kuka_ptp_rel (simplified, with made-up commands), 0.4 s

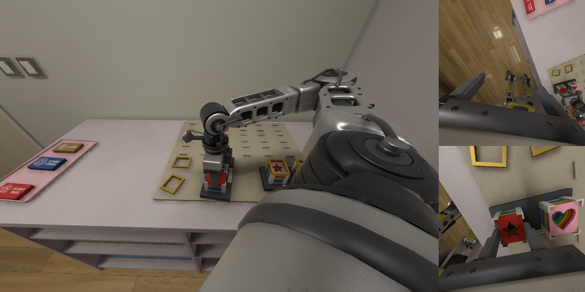R joints 94 80 -104 136 -96 83 -155, 293 -286 936, -1 0 -100, 52 -86 -1, 50. L joints 144 13 -134 40 -37 115 -162, 481 206 1340, 0 0 -100, 0 -100 0, 110. Torso joints 431. Base. Head -50 40. Camera 95 -65 1313, 49 -59 -64, -77 -64 0

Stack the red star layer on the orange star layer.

R: PTP_REL {A1 -0.46, A2 -0.11, A3 -0.25, A4 -0.06, A5 -0.70, A6 -0.46, A7 -0.34}
R: GRIP(64.6)
L: PTP_REL {A1 -0.12, A2 -0.13, A3 0.00, A4 -0.27, A5 -0.01, A6 0.09, A7 -0.08}
